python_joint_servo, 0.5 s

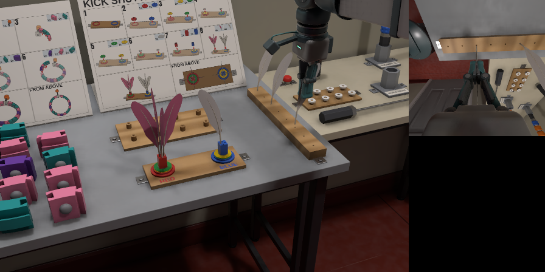R joints -8 85 115 112 0 -85 98, 729 93 113, 0 0 -100, 100 0 0, 0. Torso joints 691. Base. Camera -84 603 585, 81 -26 -53, -33 -94 -3
arm.servo_j([-0.135, 1.482, 0.115, 0.112, 0.000, -1.479, 1.702])
arm.gripper.move(0.000)
torso.move(0.691)
base.move(0.000, 0.000, 0.000)

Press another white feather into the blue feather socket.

arm.servo_j([-0.154, 1.497, 0.115, 0.113, 0.001, -1.495, 1.678])
